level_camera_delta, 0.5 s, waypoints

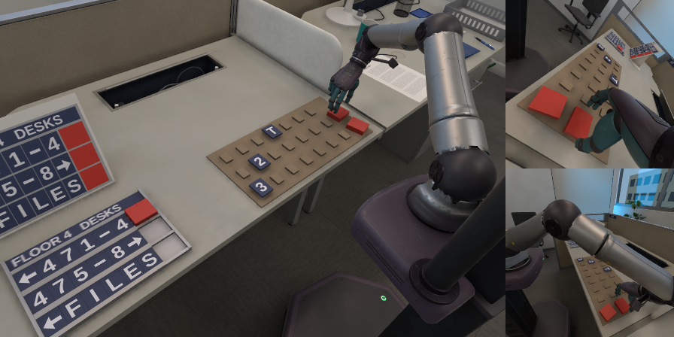R 381 739 1043, 0 100 0, -69 0 -72, 69, tips 15 5 125, 23 89 125, 6 89 125, -10 40 66, -22 39 60. Base. Camera 794, 7 72 69, 99 -10 0

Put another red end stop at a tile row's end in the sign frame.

R499526499500499500499t500500500i500501500m500500500r500500500l500500500 B500500500
